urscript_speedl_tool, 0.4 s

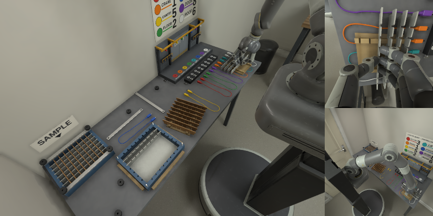R 462 712 956, -11 99 11, -72 -16 67, 0, tips 0 -11 175, 30 10 178, 0 10 178, -30 10 178. Base. Camera 1556, -6 77 64, 100 7 0

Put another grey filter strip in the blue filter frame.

speedl(in_tool([0.001, 0.010, -0.067, 0.00, 0.00, 0.00]), a=5)
rq_move(255)
set_thumb([0.000, 0.000, 0.000])
set_index([0.000, 0.000, 0.000])
set_middle([0.000, 0.000, 0.000])
set_ring([0.000, 0.000, 0.000])
set_base([0.000, 0.000, 0.000])
